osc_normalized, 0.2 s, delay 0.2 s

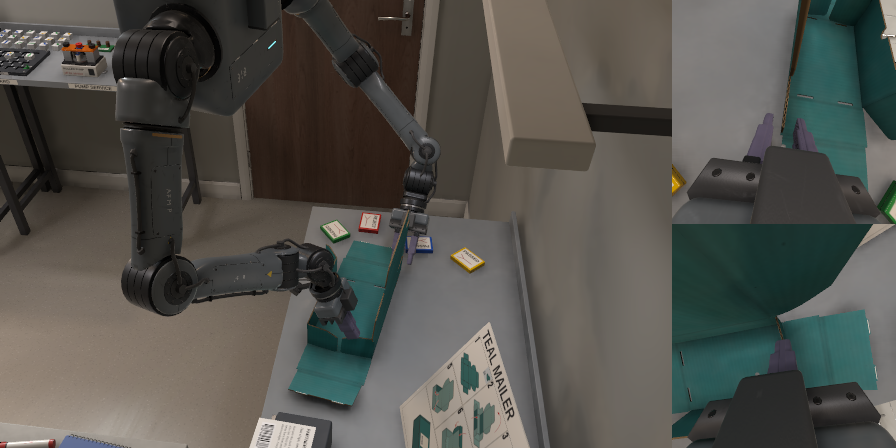R 323 -116 82, 42 2 -91, 3 -100 -1, 0. L 358 192 45, 2 -71 -70, -100 -4 0, 31. Base. Camera 590 -1003 1169, -25 72 -64, 94 33 0

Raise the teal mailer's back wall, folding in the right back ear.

[-0.001, -0.003, 0.001, 0.004, 0.002, 0.001, 0.74, 0.002, -0.050, -0.013, -0.003, 0.002, 0.000, 0.99, 0.000, 0.000, 0.000]
